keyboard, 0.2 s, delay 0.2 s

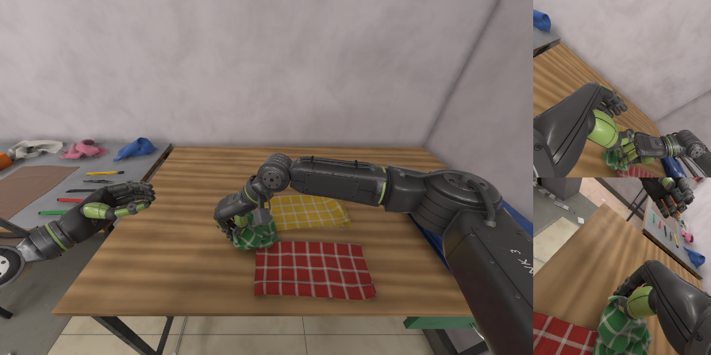R -86 436 335, 0 100 0, -100 0 9, 0, tips 14 37 124, 21 51 126, 5 50 125, -12 48 122, -27 49 109. L -262 296 326, 97 2 26, 26 1 -97, 34, tips 15 -22 124, 21 -71 126, 4 -71 125, -13 -72 122, -28 -74 109. Base. Head 0 36. Camera 1294, 0 60 80, 100 0 0

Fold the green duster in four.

R> r7 w3 L> x1
